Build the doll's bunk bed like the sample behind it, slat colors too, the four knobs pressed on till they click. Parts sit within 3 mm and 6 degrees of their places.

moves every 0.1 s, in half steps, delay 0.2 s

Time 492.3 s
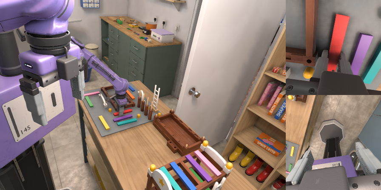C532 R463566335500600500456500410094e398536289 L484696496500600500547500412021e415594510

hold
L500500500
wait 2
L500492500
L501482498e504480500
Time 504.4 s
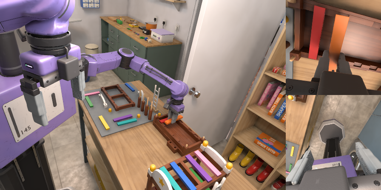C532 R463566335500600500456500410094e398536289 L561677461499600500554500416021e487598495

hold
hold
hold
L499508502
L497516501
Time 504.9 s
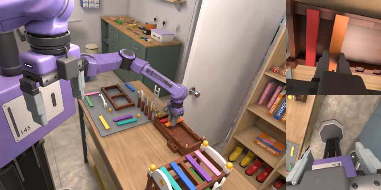C532 R463566335500600500456500410094e398536289 L562680462500600500551500414021e489600493

L497520501
L500516500
L502512501
L500510500
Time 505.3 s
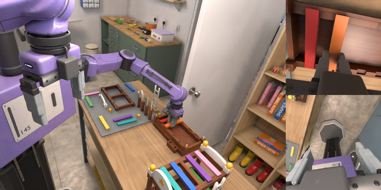C532 R463566335500600500456500410094e398536289 L562683462500600500551500414021e489600493

hold
L500504500
hold
hold
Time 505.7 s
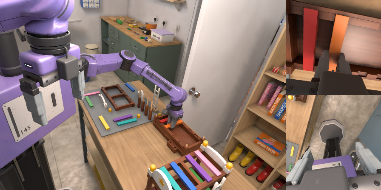C532 R463566335500600500456500410094e398536289 L562685462500600500551500414021e489600493

hold
hold
L500502500500500500510
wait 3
L500496500
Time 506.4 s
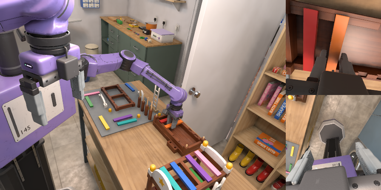C532 R463566335500600500456500410094e398536289 L562685462500600500551500414031e489601493

L500482500
L497466501
L487444502498512496500
L470432504497524494500
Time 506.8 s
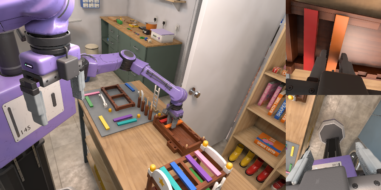C532 R463566335500600500456500410094e398536289 L562683462500600500551500414031e489600493

L442436508497536489500
L414450513497542489509
L396468516497544489500
L388484518497544489500
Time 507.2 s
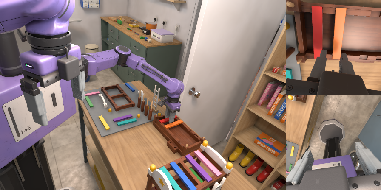C532 R463566335500600500456500410094e398536289 L556673463505600499537497407032e482597499

L387496520497544489500e386476545
L387504520497546489500e384472537
L387510523499546490500
L387514527497546489500
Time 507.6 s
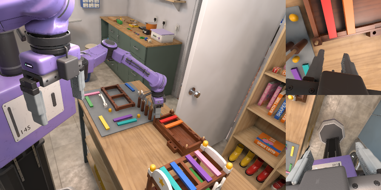C532 R463566335500600500456500410094e398536289 L536669466511599495511493401040e463594510

L388516530496546491500
L390518533496544491500
L391520536497544489500
L393522537497544489500
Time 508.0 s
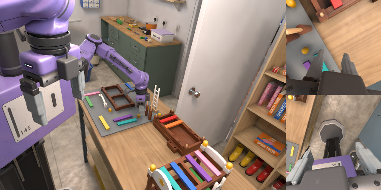C532 R463566335500600500456500410094e398536289 L517672471516598489482492402040e441589514

L393522537497546489500e376480467
L394522535497546489500e400452461
L396522532497544489500e451394460
L397522526497542489500e513350461
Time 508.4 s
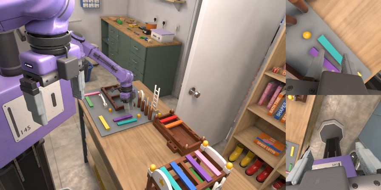C532 R463566335500600500456500410094e398536289 L497676478519597482456493411040e417587511

L398524512497542489500e558344464
L396526500497544489500e565380468
L395528485500544488500e546430476
L399530471500544488500e519468488
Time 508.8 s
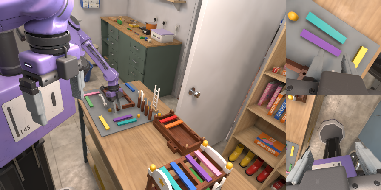C532 R463566335500600500456500410094e398536289 L479680482520595475434494425040e414565504

L416530465499538490500e504496500
L442528469498530492500e498512508
L470520480499518495500e498514508
Le500508504
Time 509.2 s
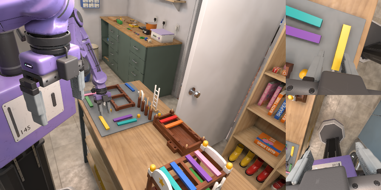C532 R463566335500600500456500410094e398536289 L462685477520593469417499444040e420556501

hold
hold
hold
L498514499
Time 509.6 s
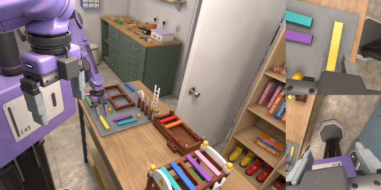C532 R463566335500600500456500410094e398536289 L459687475520593468414500448040e419558502

L498530499499502502500
L498542499
L500542500
L500530500
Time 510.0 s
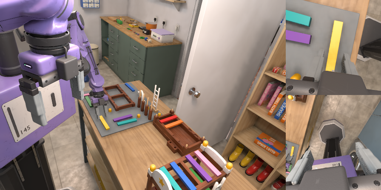C532 R463566335500600500456500410094e398536289 L459690475519593467414500449040e421560503

hold
hold
L500498500503500499472
hold
